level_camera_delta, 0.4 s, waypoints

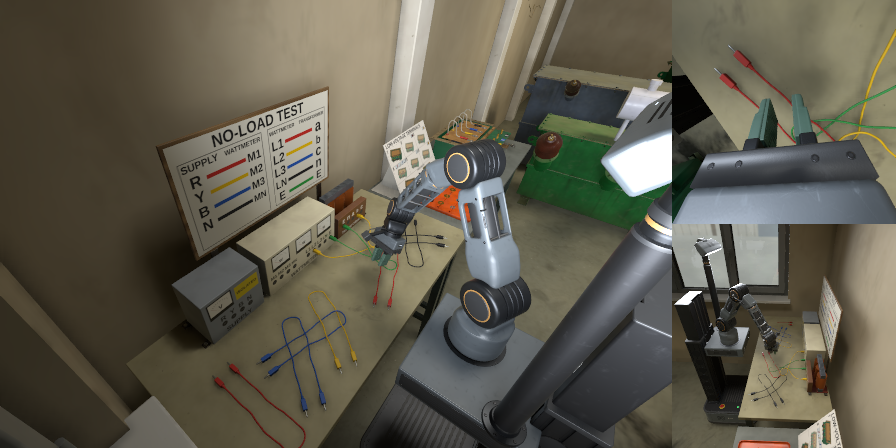R 162 772 783, -28 93 -23, -63 0 77, 22. Base. Camera 872, 1 62 78, 100 -2 0

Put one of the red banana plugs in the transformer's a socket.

R526510427499444500500 B500500500
